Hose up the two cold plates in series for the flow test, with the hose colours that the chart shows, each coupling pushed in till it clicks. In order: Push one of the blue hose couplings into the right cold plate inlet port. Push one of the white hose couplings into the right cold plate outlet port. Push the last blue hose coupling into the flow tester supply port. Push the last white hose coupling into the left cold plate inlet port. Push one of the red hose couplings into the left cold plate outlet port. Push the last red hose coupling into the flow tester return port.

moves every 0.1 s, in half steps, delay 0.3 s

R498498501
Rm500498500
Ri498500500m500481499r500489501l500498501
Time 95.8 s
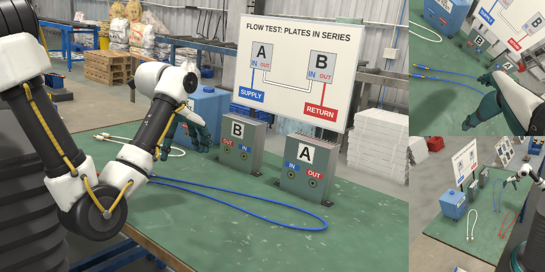C519 R494588482500600500569500572096t515488623i521606624m504606625r487607622l472604602e459587403

Ri496500500m500456485r500458494l502476507
Ri495500500m502444462r502436467l506446496
Rm502457456r503448447l507438468
Ri498500500m502481468r502476454l504461454
Rm501495486r501496475l502487462
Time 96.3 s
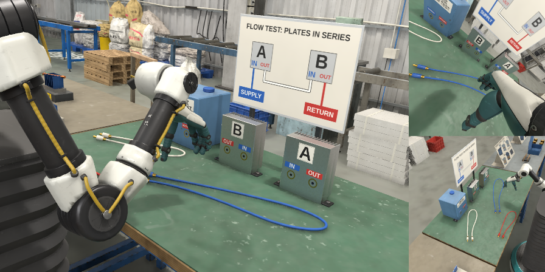C519 R494588482500600500569500572087t515488623i518605624m504574618r487579621l473591608e460587403

Rm500499494r500500493l500501484
Rm500500495l501500495
Rr500500498 B499500504
Rl501500498 B498499514
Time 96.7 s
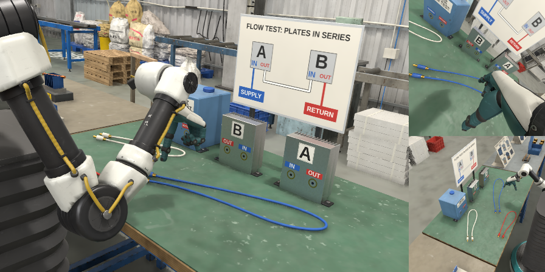C519 R494588482500600500569500572072t515488623i516605624m506543579r490540569l478539563e460587403

B496497527
R497496499l500500499 B494496540
B492495551
B491494561
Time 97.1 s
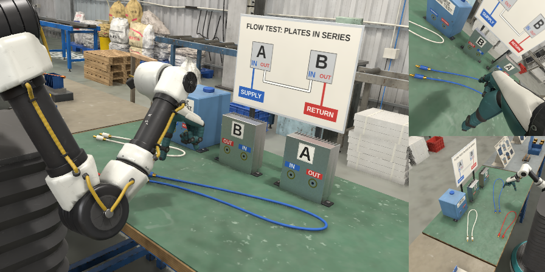C519 R493588485500600500567500574072t515488623i516605624m506544574r490540566l479539560e460587404

B490493569
B489492574
B489492576
B489492575
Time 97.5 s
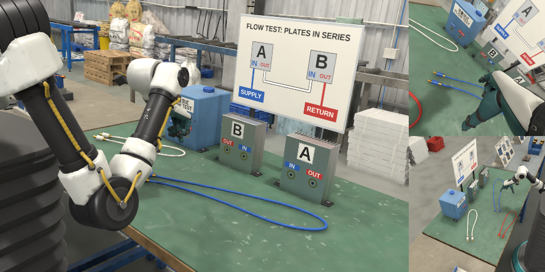C519 R482588496500600500554500584072t515488623i516605624m506544574r490540566l479539560e463587410

B490492573
B491493566
B491494559
B492495548
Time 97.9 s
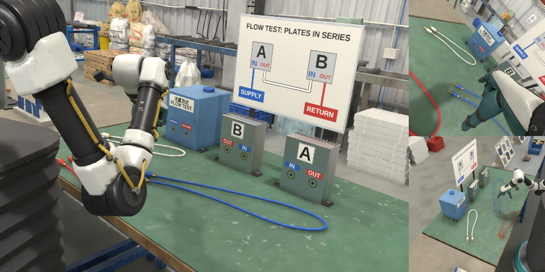C519 R465588509500600500534500594072t515488623i516605624m506544574r490540566l479539560e465587422

B494496537
B497498523
B499499510
hold
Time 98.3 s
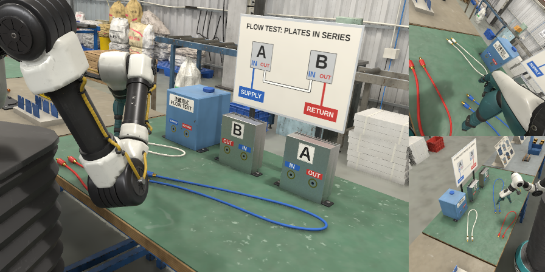C519 R451588516500600500519500598072t515488623i516605624m506544574r490540566l479539560e465587430

hold
hold
hold
hold
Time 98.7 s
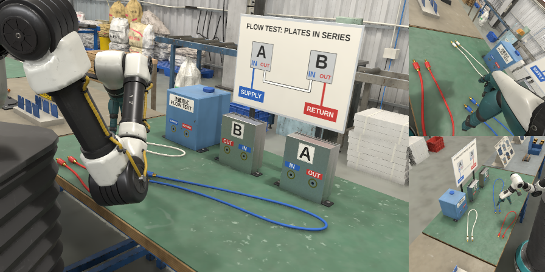C519 R449588517500600500516500599072t515488623i516605624m506544574r490540566l479539560e465587433

hold
R494498499501500502500
R490498499502502506500
R487498499504502509500
R484498498503502512500
R482498498503504515500
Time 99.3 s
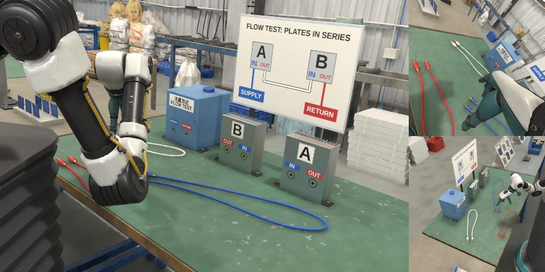C519 R449588517499600500516500599072t515488623i516605624m506544574r490540566l479539560e465587432

R477496498503506519500
R473496496505506523500
R471496495505506526500
R468494492504508528500
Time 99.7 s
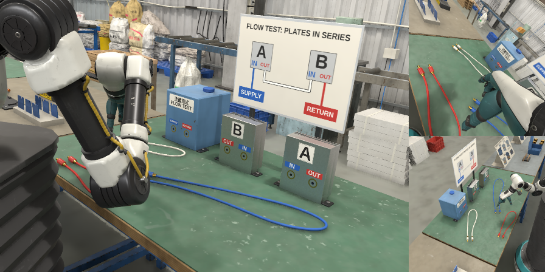C519 R446588517491600502518499598072t515488623i516605624m506544574r490540566l479539560e466587431

R466492491503508534500
R462488489502510539500
R461486487499512543500
R461482487499512546500
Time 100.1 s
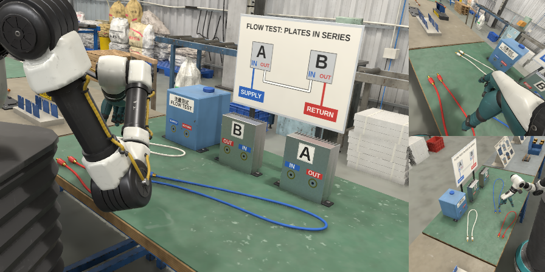C519 R439588516473596506523500597072t515488623i516605624m506544574r490540566l479539560e467587427

R460478486498514552500
R462472482493516555500
R464468481489516560500
R466462481486518564500
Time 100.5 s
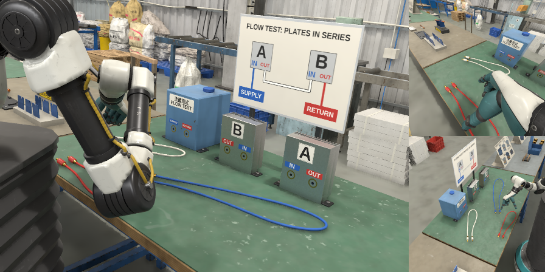C519 R431585514447584510530507595072t515488623i516605624m506544574r490540566l479539560e470587422

R473458480483520566500
R477452479478520569500
R485448481474520574500
R493446485470522579500
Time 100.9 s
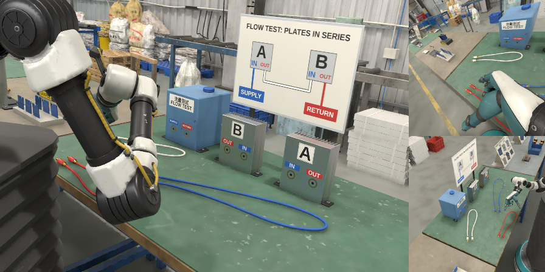C519 R422578510418556514534527590072t515488623i516605624m506544574r490540566l479539560e473586416

R501444487464522581500
R511444491461522583500
R524442496457522588500
R536444500453522590500
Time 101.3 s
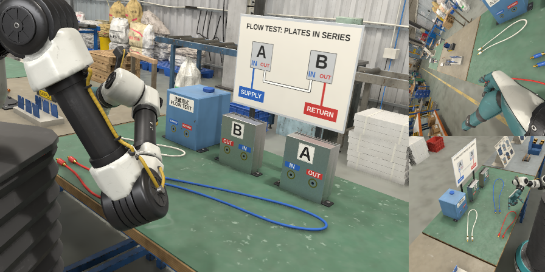C519 R419566507403511522524558578072t515488623i516605624m506544574r490540566l479539560e477583409

R548446507448522593500
R558452512448520593500
R567460519448520596500
R574468521448520593500
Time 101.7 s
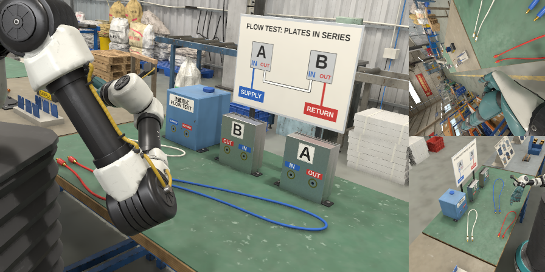C519 R424552506417463541489584554072t515488623i516605624m506544574r490540566l479539560e482580402

R578474525450518592500
R583482529452518591500
R585492531455518589500
R582502530457518585500
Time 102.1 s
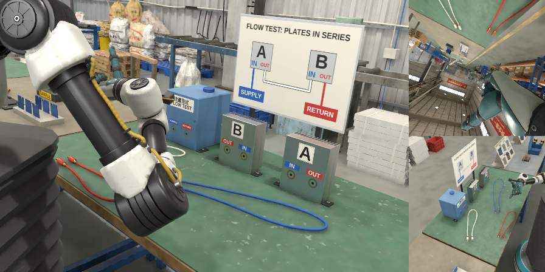C519 R440543510459441570439575527072t515488623i516605624m506544574r490540566l479539560e487576396

R580510531459518584500
R579518530460518581500
R574528526460516578500
R567536523461516576500
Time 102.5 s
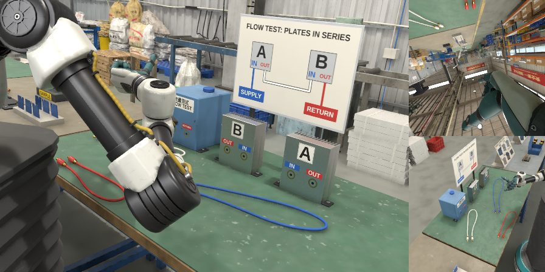C519 R460542517503457590407531518072t515488623i516605624m506544574r490540566l479539560e491571394

R561544520461516576500
R554550517461518573500
R545556514459516569500
R540560510459516569500
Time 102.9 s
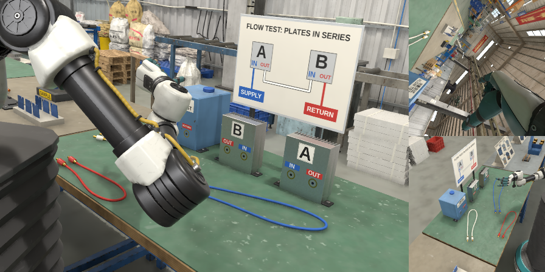C519 R477549522528495596405482527072t515488623i516605624m506544574r490540566l479539560e494568393

R532564505460516567500
R526566500460516564500
R517564496461516561500
R513562491460516559500
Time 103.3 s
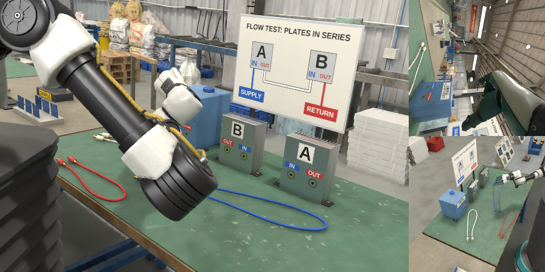C519 R488563524530538588428448547072t515488623i516605624m506544574r490540566l479539560e497565393

R507558488462516556500
R505556485463514553500
R501552483463514550500
R498546482464514547500
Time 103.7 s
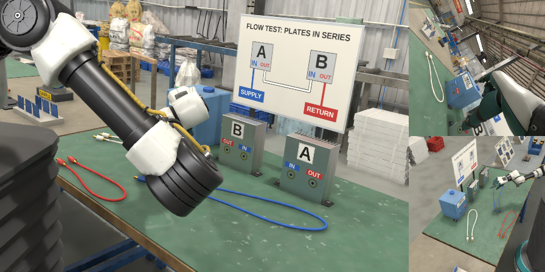C519 R492578522513571570461439569072t515488623i516605624m506544574r490540566l479539560e499563393

R494540480466514543500
R491536479468512540500
R491532479471512536500
R492528481471512533500
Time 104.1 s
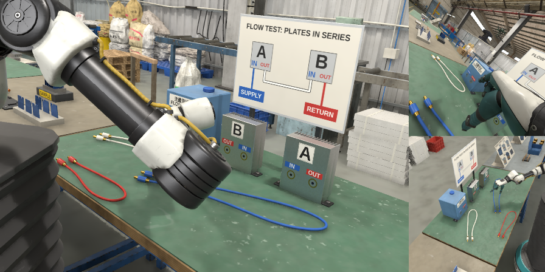C519 R492590518490587549490451586072t515488623i516605624m506544574r490540566l479539560e502560394

R492524481475512531500
R491518482477510527500
R489516483478508524500
R490512485480508520500
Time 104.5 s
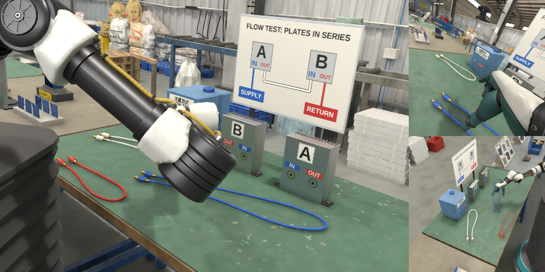C519 R490598513469590531510470595072t515488623i516605624m506544574r490540566l479539560e504557394

R491510487483506518500
R492508488486506516500
R492504491489504512500
R493502493491504508500
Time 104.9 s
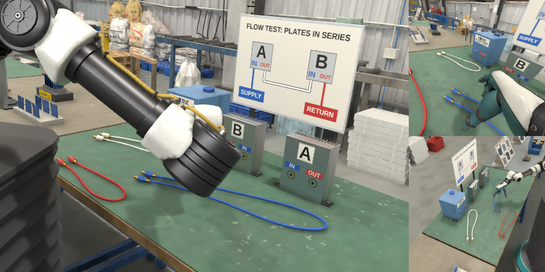C519 R488602509454587520520488597072t515488623i516605624m506544574r490540566l479539560e505555395

R495500496494502506500
hold
R498498501498500501500
hold
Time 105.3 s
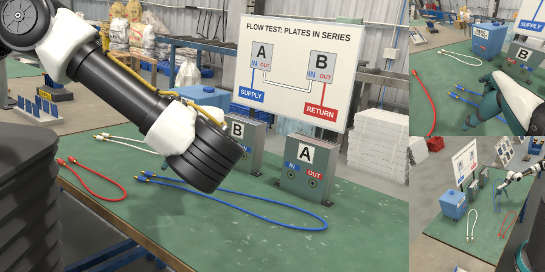C519 R486603506447584515524498597072t515488623i516605624m506544574r490540566l479539560e506554395

hold
hold
hold
R496498501
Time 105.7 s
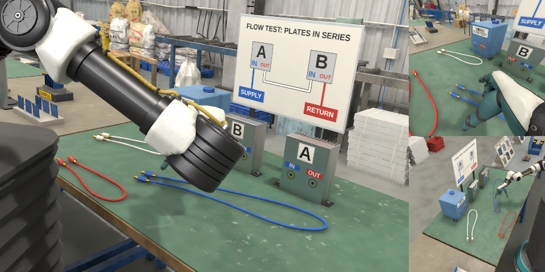C519 R486603506446583514525500597072t515488623i516605624m506544574r490540566l479539560e506553395

R494496502
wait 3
R488514500500502500500t500508501i499493501
R478532503500506500500t500512501i499489501
R469546504500508500500t500514501i500491501
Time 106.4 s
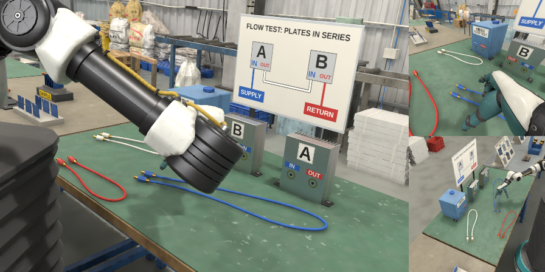C519 R486603506446583514525500597072t515488623i516605624m506544574r490540566l479539560e506554395

R467548505502508499500t500505500i500494500
R473540503502506499500t500502500
R482526502499506498500t500509501i500489501m500500499r500501499l500500499
R492512503t500502500i500498500m501500500r500501500l501500500
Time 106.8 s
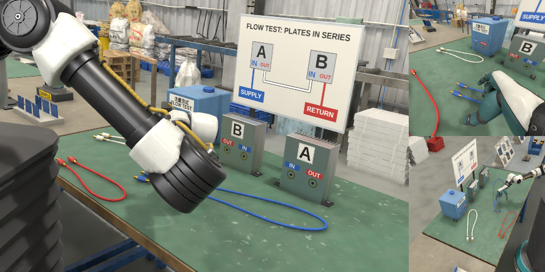C519 R483609506446583516528500596056t515499624i515595625m506544574r490540566l479539560e498565395

R497504502m501500500
R498498501m500500501r500500501
Ri500501500
hold
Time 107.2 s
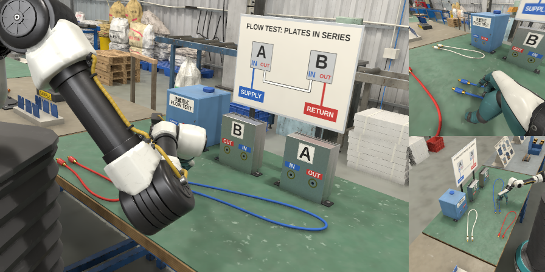C519 R479616507447583518532500595045t515506625i515587626m506544574r490540565l479539559e488574395

R486504504501498497500
R464516511498498494500
R453526516497498492500
R457528514497498492500
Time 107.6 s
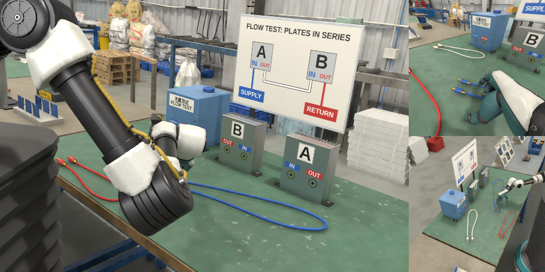C519 R479616507447583518532500595049t515503624i515591625m506544575r490540566l479539560e488574395

R469528511498498494500
R481526508
R492520510499500498500
R501510521
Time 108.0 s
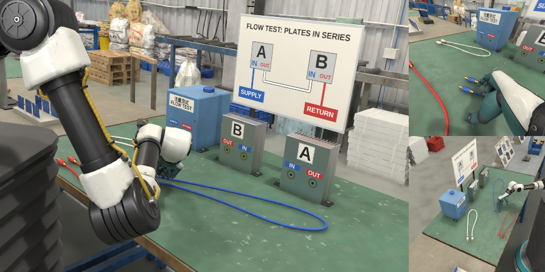C519 R471622510451586516530500595049t515503624i515591625m506544575r490540566l479539560e475584399

R506500532
R507496536
R506496534
R507498529
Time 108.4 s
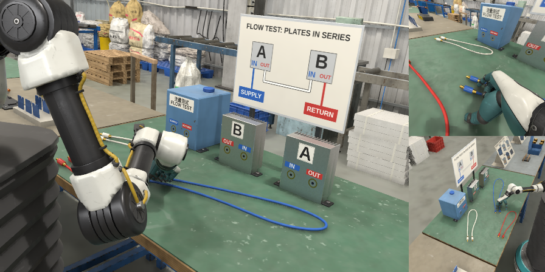C519 R470625513452586515530500595050t515502624i515591625m506544575r490540566l479539560e469587403

R505498518
R501496509
hold
hold
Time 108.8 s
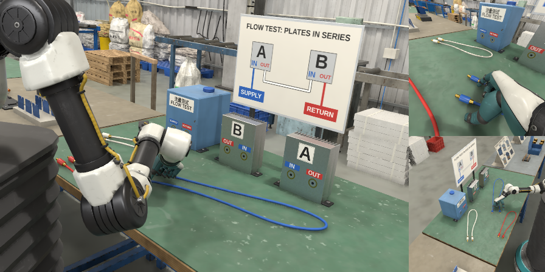C519 R472625519452586515530500595050t515502624i515590625m506544575r490540566l479539560e468588410

hold
hold
R495498496t500505496i500492490
R491500494t501511489i501488483
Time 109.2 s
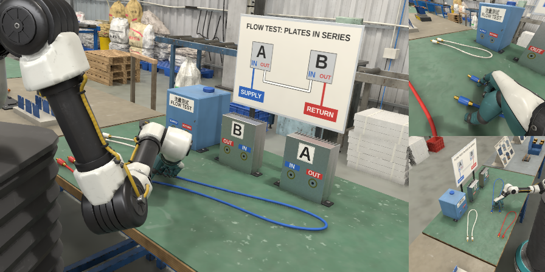C519 R472625520452586515530500595050t515503624i515590625m506544575r490540566l479539560e468588411

R490504492t500512483i501490483
R489508490t500510486i501492491
R488508489t500509492i501490498
R486508490t501509497i501495500
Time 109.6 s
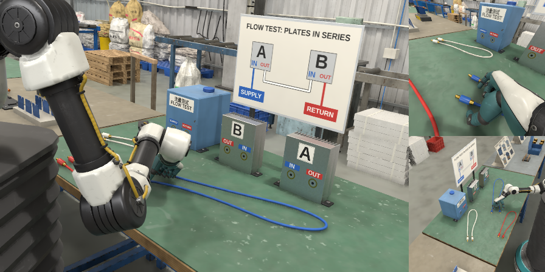C519 R471626519452586515530500595035t516511618i516579613m506544575r490540566l479539560e467588411

R488506493t501505499i501495500
R491506494i500497499
R494504494
R496502498i500498500
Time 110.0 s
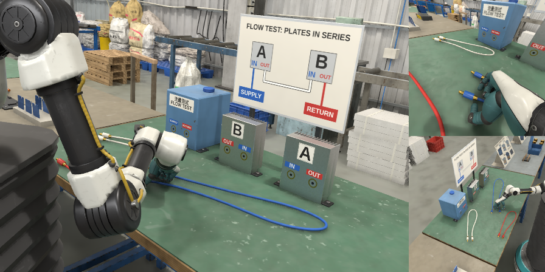C519 R469628517452586515530500595020t517522607i517571608m506544575r490540566l479539560e465589409

R497502499
R498504501t500504499i501495499m500500498r500500499l500500499
Rt500503500i500499500m500500499r499500500l499500500
Rt500505499i501495498m500500499r500500499l500500499
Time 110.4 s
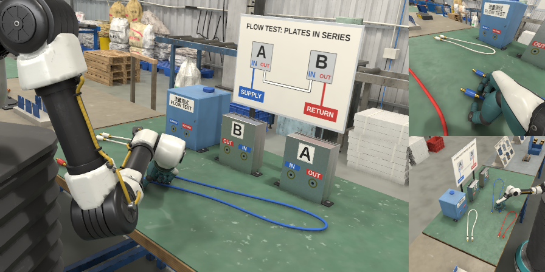C519 R468629516452586515530500595018t517523606i517568608m506544575r490540566l479539560e464589408

Rt500501500i499502500m500500501r500500501l500500501
hold
hold
Rt500504501i500496501
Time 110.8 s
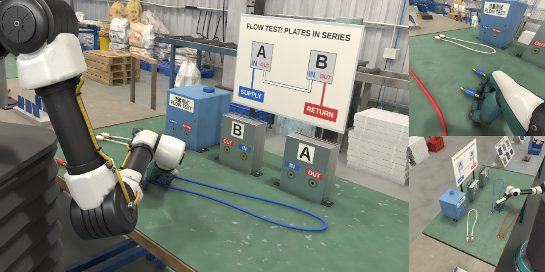C519 R468630516452586515530500595012t517527606i518564607m506544573r490540565l479539559e464590408

hold
hold
Rt501503500i501495500
Ri501495500
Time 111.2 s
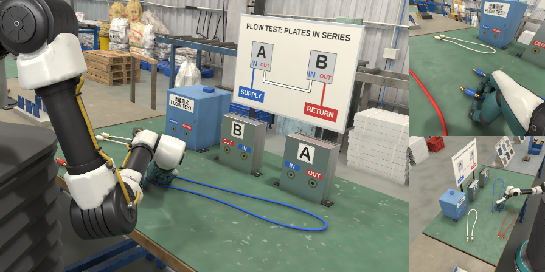C519 R468630516452587515530500595011t517528606i517565608m506544574r490540566l479539560e464590408

Rt500498500i501495500
Rt499496500i500495500
Rt500498500i500499500
Rt500504498i500497498m500500499r500500499l500500499
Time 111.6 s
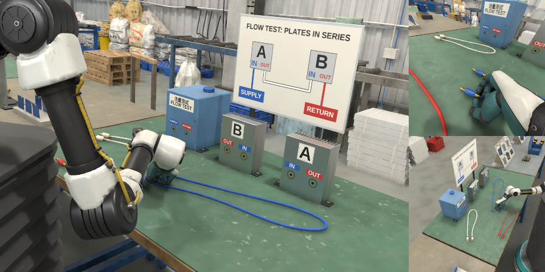C519 R468630516452587515530500595004t518532607i518559608m506544574r490540566l479539560e464590408

Rt501509497i501494496m500500497r500500497l501500497
Rt501512495i502490494
Rt501512495i502489494m500500497r500500497
Rm500500497r500500497l501500497
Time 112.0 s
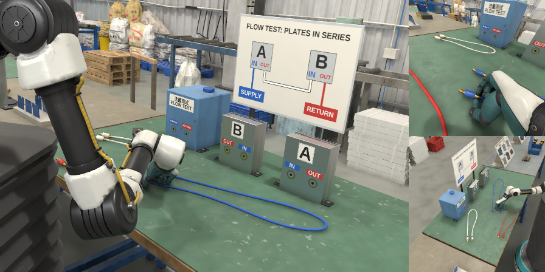C519 R468630516452587515530500595003t518532606i519556608m506544574r490540566l478539560e464590408

Rt500507497i501493497m500500497
Rt501504498i501495498m500500497r500500497
Rm500500497r500500497l500500498
Rt501505498m500500497l500500498
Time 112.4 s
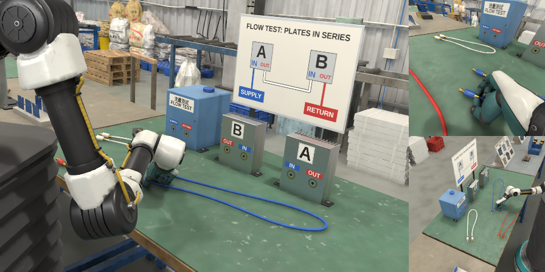C519 R468630516452587515530500595000t518535606i519555607m506544570r490540562l479539556e464590408

R498494501m500500497r500501497l500501498
R499470503500502500500
R503444505500506500500m500501498l500501499
R514438515499518503500
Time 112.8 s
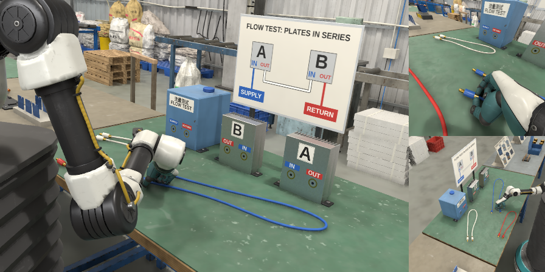C519 R468630516452586515530500595000t518535606i519555608m506544566r490540559l479539553e464590408

R524448525499530503500m500501498r499501499l500501499
R530462531498536504500
R532474531498538504500t501506497i501494497r500501499l500501499
R531482530498538504500t501505498r500502499l500501499
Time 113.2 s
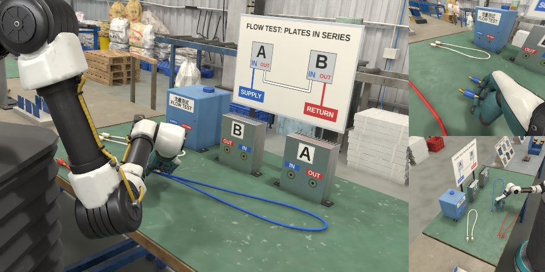C519 R470620518453586519538500592000t518535606i519555608m506545564r490541557l479540552e466589408

R531482530499538503500
R531482530499538503500
R531482530499538503500t501506497i501494497
R531482525499538503500t501508496i502493496
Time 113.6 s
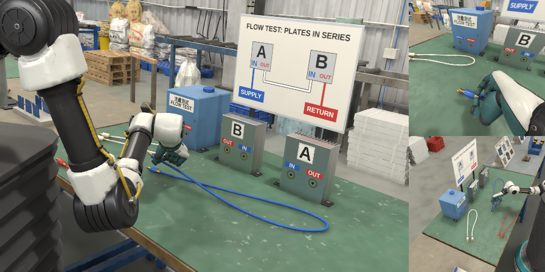C519 R478615525457585530562503579000t518535606i519555608m507545562r490542556l478542551e463590414

R534484519499540503500t501509496i502491496
R536486512499540503500t501508496i501493496
R538490507501538502500t500506497i499494497
R539490498500538500500
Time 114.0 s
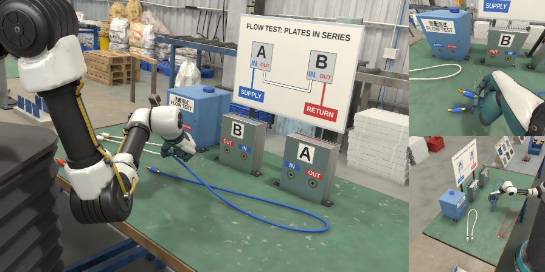C519 R485612531464584541581505559000t518535606i520555608m507545562r490543556l478542551e459591421

R541492490500538500500i501494497
R541492483500538500500
R542496477500538500500
R545496473500540500500
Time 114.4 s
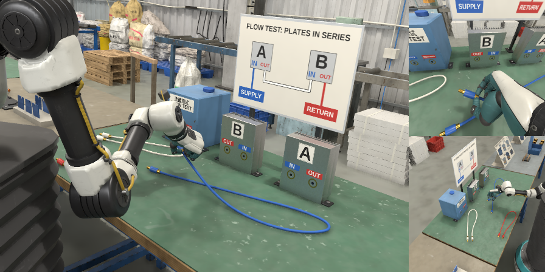C519 R494610532476583549594507534000t517535606i519554608m507545562r490543556l478542551e457591425

R546498472500540500500
R550498470499538498500
R552500466499538498500
R561500458500538500500
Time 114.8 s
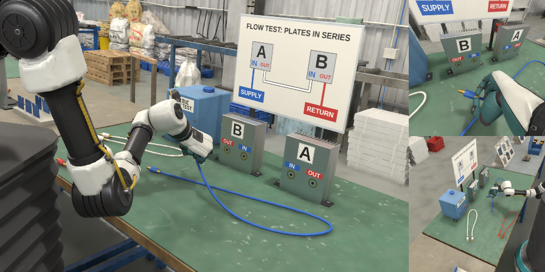C519 R504610528490583555599507507000t517535606i519554608m507545562r490543556l478542551e458590426

R569502448501538502500
R575504439502534503500
R581508433502530503500
R582508428502526503500
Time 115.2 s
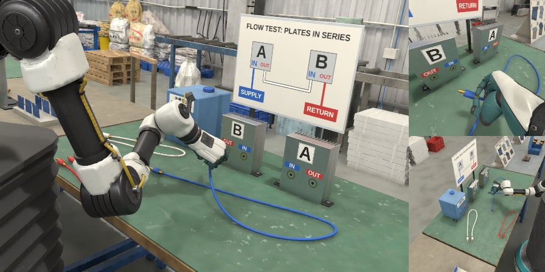C519 R517610520505583556598508480000t517535606i519554608m507545562r490543556l478542551e463589425

R579508427502524503500
R575508432505520504500
R571508437504518502500
R556504450501514502500
